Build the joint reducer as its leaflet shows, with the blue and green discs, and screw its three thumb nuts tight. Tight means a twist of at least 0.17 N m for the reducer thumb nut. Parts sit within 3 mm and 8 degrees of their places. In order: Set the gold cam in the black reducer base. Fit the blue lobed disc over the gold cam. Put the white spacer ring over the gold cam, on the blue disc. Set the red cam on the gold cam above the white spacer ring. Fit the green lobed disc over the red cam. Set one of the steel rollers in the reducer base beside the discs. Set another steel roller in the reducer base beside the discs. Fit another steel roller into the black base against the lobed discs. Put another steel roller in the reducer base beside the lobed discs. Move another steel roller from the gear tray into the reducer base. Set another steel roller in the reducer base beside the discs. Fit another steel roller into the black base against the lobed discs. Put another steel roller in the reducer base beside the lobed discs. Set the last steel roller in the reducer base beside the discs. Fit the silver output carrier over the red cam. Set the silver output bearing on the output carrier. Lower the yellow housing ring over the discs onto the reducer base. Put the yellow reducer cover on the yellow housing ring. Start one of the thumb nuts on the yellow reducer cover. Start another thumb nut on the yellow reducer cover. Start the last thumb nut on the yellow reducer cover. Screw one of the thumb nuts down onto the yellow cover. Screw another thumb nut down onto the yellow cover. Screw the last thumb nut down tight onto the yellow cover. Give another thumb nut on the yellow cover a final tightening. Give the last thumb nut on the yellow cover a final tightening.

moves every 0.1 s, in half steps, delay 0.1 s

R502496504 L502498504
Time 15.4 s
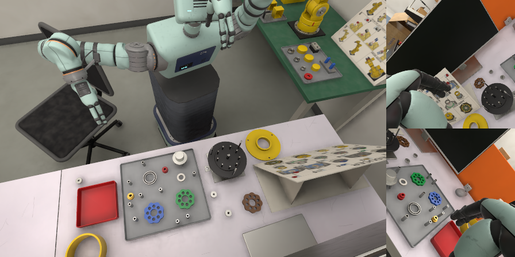C560 R426645351500600501544501410080t513490603i518589604m503590605e372638417 L519592378500600500455500589081t513510603i518411604m503410605e566581434

Rm500499500
Ri498500500m500484499
Ri496500500m500463488
Ri496500500m501453468
Ri497500500m502464463
Rm501483472
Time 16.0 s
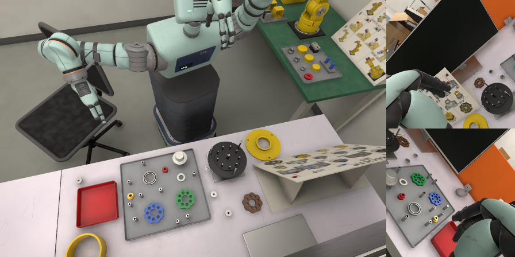C560 R426645351500600501544501410065t513490603i514589604m504546585e372638417 L519592378500600500455500589081t513510603i518411604m503410605e566581434

hold
Rm500498494
Rm500500496
R501498502
R502500499501500497500
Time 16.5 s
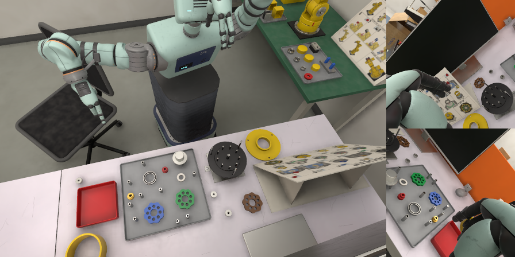C560 R426645351500600501544501410060t513489603i513589604m505536563e372638417 L519592378500600500455500589081t513510603i518411604m503410605e566581434

R506506493502500495500e500510485
R512512486503498492500e501518476
R516520480504498490500e501524471
R520526476506498489500e502526464
R529528470507498486500e505530455
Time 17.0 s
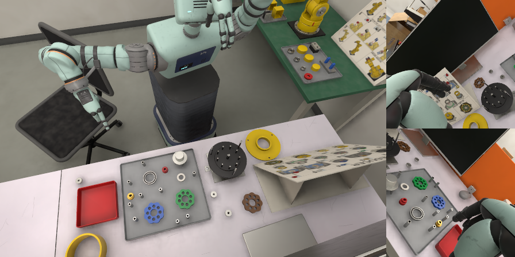C560 R429649346507600504545501411061t513489603i513589604m505537563e372641413 L519592378500600500455500589081t513510603i518411604m503410605e566581434

R536532467507496486500e509530449
R545536463507494486500e513532443
R553538460510494487500e515528439
R559538460509496490500e522522434
R563536460508496494500e526516433
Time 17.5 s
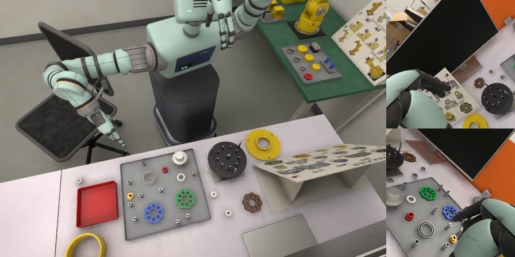C560 R441660336519597514550503413061t513489603i513589604m505537563e375649399 L519592378500600500455500589081t513510603i518411604m503410605e566581434

R566536461507496497500e528510434
R564534462504498498500e532502437
R560528462501498502500e532490443
R551524461501500506500e534480447
R542522461498504510500e535478450
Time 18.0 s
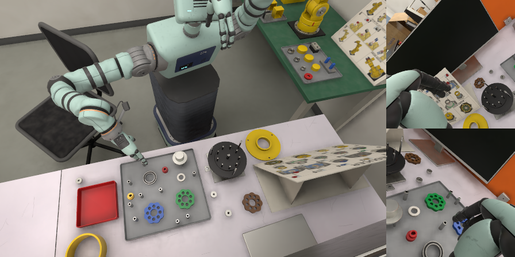C560 R458670325518596521552508415061t513489603i513589604m505537563e383650381 L519592378500600500455500589081t513510603i518411604m503410605e566581434

R530516457494508511500e531474461
R516510456491512510500e527468471
R501506456491514510500e519466483
R488500457489514511500e517464489 L500496504
R478496457489516511500e513466495
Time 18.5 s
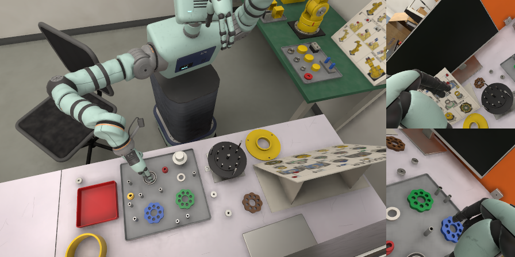C560 R463675312509598515543510410061t513489603i513589604m505537563e391641372 L519592378500600500455500589081t513510603i518411604m503410605e566581434

R468490459489518509500e509468501
R461488464488518507500e504476505
R458488468488518507500e501482506
R459488474490516507500e501486506
R461488480492514506500e501490506
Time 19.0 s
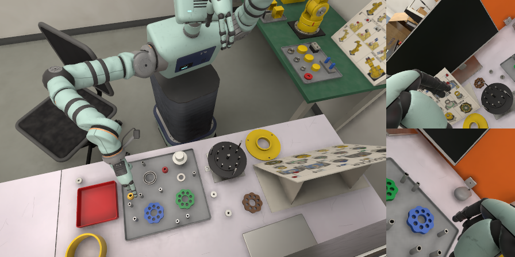C560 R453673300502600505527504404061t513489603i513589604m505537563e393632373 L519592378500600500455500589081t513510603i518411604m503410605e566581434

R465488484493512505500
R471490488494510502500
R478494494496508502500
R488494498
hold
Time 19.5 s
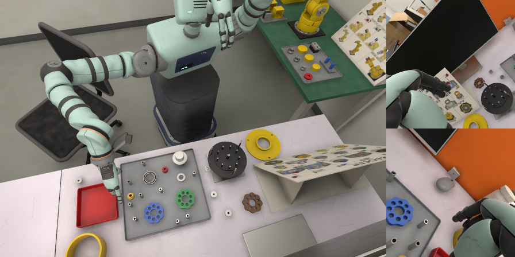C560 R445672296500600500518500402061t513489603i513589604m505537563e392628376 L519592378500600500455500589081t513510603i518411604m503410605e566581434

hold
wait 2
R500494504
R501492506
hold
hold
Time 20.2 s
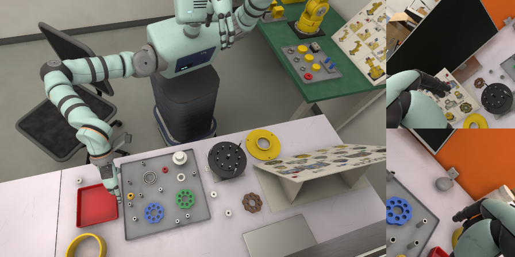C560 R445671296500600500518500402061t513489603i513589604m505537563e392628376 L519592378500600500455500589081t513510603i518411604m503410605e566581434

R502488504500494500500t500501500i500499500 L514494507500502500500
R502486504500486500500t500506501i500494501 L528496514500504500500
R502504504500476500500t500512501i500489501 L550522525500508500500
R501524502500468500500t500515501i500485501 L568550532500510500500
R503534501500464500500t500513500i500486500 L575564533500512500500
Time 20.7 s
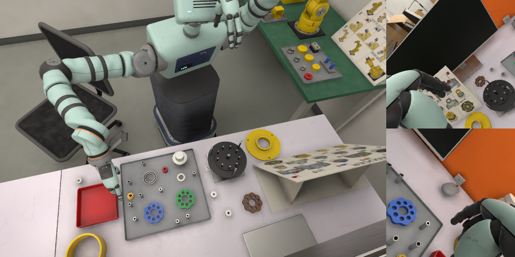C560 R445672297500600500531500405048t513498604i513580605m505537563e392627377 L527596381500600500459500591081t513510603i518411604m503410605e574582435

R501536502500464500500t500512500i500487500 L575568533500512500500
R499536503497464499500t500513500i500489500 L573566534503512501500
R500536504498464501500t500512499i500490499m501500499 L571566535503512501500
R499536503500464500500t500501500i500499500m501500500 L573566534502512499500e586566524
R501536502500464500500t500502500i500499500 L575566533502512499500e583572532
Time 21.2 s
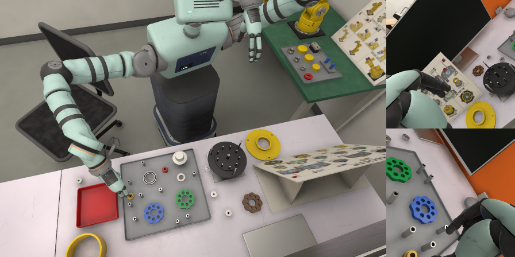C560 R445683296500600500562500421020t513516604i513562605m505537562e392629377 L547615390500600499470501595081t513510603i518411604m503410605e602595442

R501536502498464501500t501510498i501488498m500500499 L575566533502510499500e575572544
R502536504500466500500t500501500i500499500m499500500 L575568533502510499500e566574554
R500536504500472500500t500508499i500492499m500500499 L573566534502512499500e560576566
R500534504500480500500t499496501i499506501m500500501 L573566534502512499500
R499518503 L573564534502510499500
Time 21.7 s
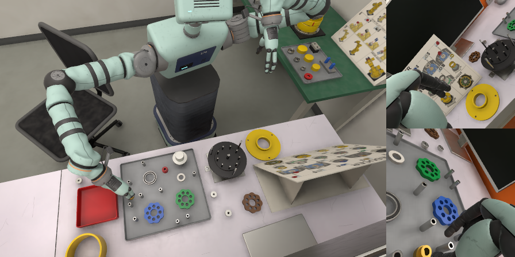C560 R445694296500600500582500443012t513521604i513556604m505537562e392634372 L568634398500600499481501598081t513510603i518411604m503410605e622615456

L568562532502510499500
R502496504 L549550523500508500500
L528538514500504500500
L511522506
R498498501
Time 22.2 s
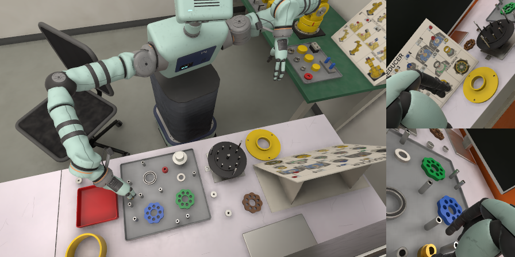C560 R445695297500600500584500445019t512517604i513561605m505537563e392636372 L581649404500600499488501599081t513510603i518411604m503410605e626626480

hold
hold
L500496504
hold
R499506503498498501500
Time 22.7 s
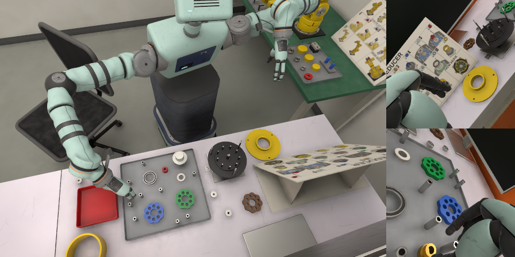C560 R445696297500600500584500445019t512517604i513561605m505537563e392636371 L581649404500600500488500599081t513510603i518411604m503410605e626626481

R498524501498496501500
R500534500
R500532500
R499520503
R500506504
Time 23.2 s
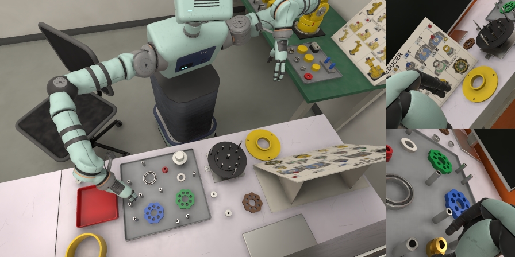C560 R445703296500600500585500447019t512517604i513561605m505537563e393639370 L581649404500600500488500599081t513510603i518411604m503410605e626626481

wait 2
L501498502
hold
R499498503500498500500t500504500i500498500
Rt500506500i500496500
R501496502i500496500
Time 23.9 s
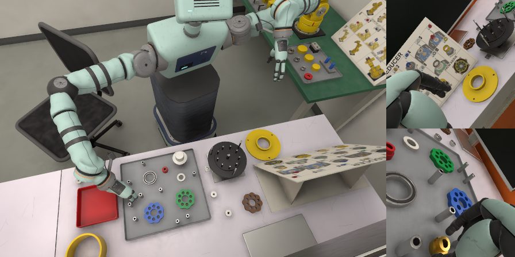C560 R445704296500600500585500447017t512519605i513561605m505537563e393639370 L581649404500600500488500599081t513510603i518411604m503410605e626626481

Rt500505500i500496500
Rt500504500i500496500
Rt500504500i500496500
Rt500504500i500496500
Rt500504500i500495500
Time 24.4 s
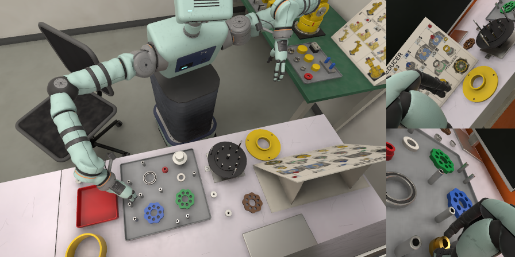C560 R445704296500600500585500447007t513526605i513555605m505537563e393640370 L581649404500600500488500599081t513510603i518411604m503410605e626626481

Rt500501500i500499500
R499496503t501506498i501494498m500500499
R499494503t501511496i502490496m500500497
Rt501514495i502487495
R501488502i502488496m500500497
R502470504m500500497
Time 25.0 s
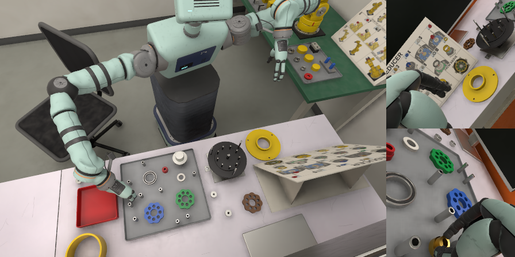C560 R445703296500600500585500447004t513528604i513553605m505537560e393639370 L581649404500600500488500599081t513510603i518411604m503410605e626626481

R507450506
R530438514m500500497
R555434522
R575450529
R588466534t502512496i501487496m500500498e515510479
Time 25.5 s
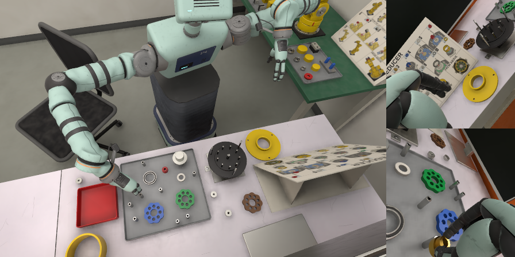C560 R454690299500600499585500447004t512528604i514553605m506537556e393636371 L581649404500600500488500599081t513510603i518411604m503410605e626626481

R594474536e521514472
R595474536e526520465
R595476536m500500498
R594476536
R594476536
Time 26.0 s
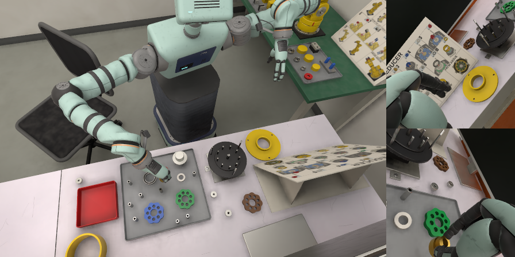C560 R480684308499600500585500447004t513528604i513553605m506537554e398639364 L581649404500600500488500599081t513510603i518411604m503410605e626627481

R594476538
R594476536
R594476536
R594476536
R594476536
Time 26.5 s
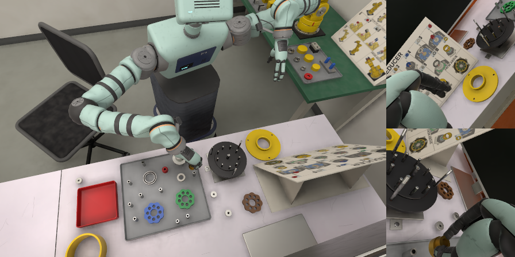C560 R506678318499600500585500447004t513528604i513553605m506537553e413644351 L581649404500600500488500599081t513510603i518411604m503410605e626627481

R594476536
R592476537
R589478536
R581484533
R555504522
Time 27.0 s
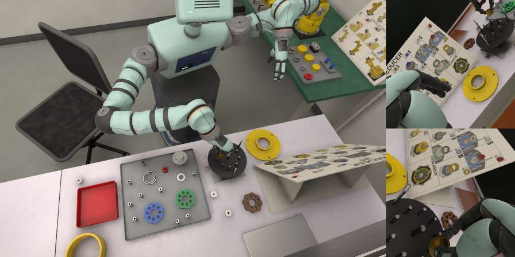C560 R532673327499600500585500447004t513528604i513553605m506537553e437644342 L582649404500600500488500599081t513510603i518411604m503410605e626627481

R527522512
R507518506
hold
hold
R498496501
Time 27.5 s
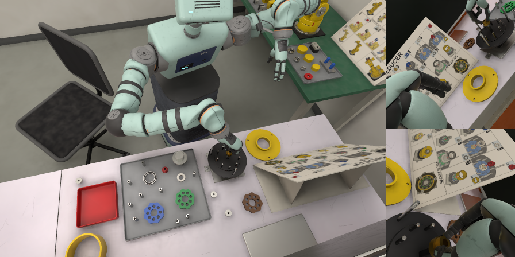C560 R537676329500600500585500447004t513528604i513553605m506537553e444645341 L581649404500600500488500599081t513510603i518411604m503410605e626627481

hold
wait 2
R496496500
hold
hold
R498498501
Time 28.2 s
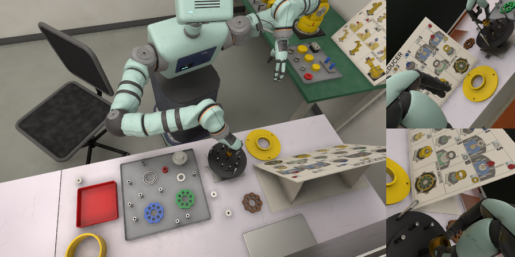C560 R537676329500600500585500447004t513528604i513553605m506537553e444645341 L581649404500600500488500599081t513510603i518411604m503410605e626627481

hold
R498500501496500500500
R496506502492496501500t500512496m500501500
R497510503492496501500
R497510503
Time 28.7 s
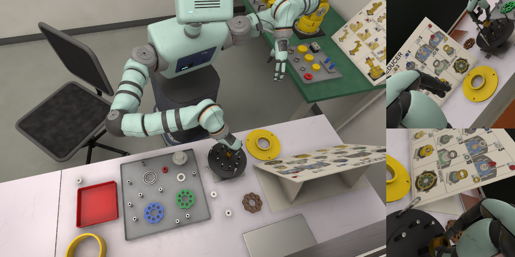C560 R537678329499600496586498449004t513528604i513553605m506538553e444646341 L582649404500600500488500599081t513510603i518411604m503410605e626627481

R498510501
R498508501
R499504503
hold
hold
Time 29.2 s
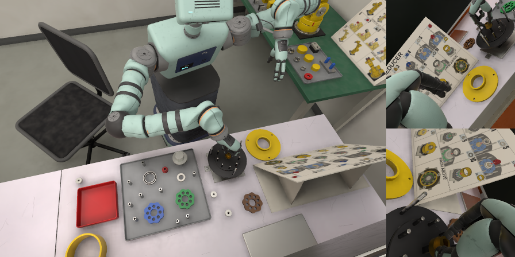C560 R537680329499600495586498449005t512528604i513553605m506538553e443648341 L582649404500600500488500599081t513510603i518411604m503410605e626627481

hold
R498506501
R498514501
R498518501
R498520501
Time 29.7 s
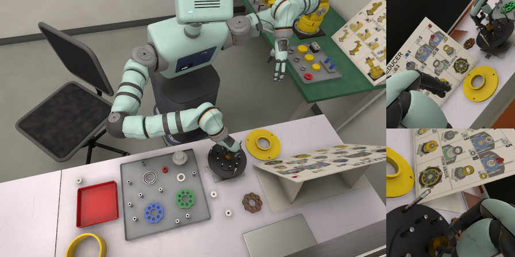C560 R537683329499600495586498449005t512528604i513553605m506538553e443649341 L581649404500600500488500599081t513510603i518411604m503410605e626627481

R498518501
R498516501
R498508501
hold
hold
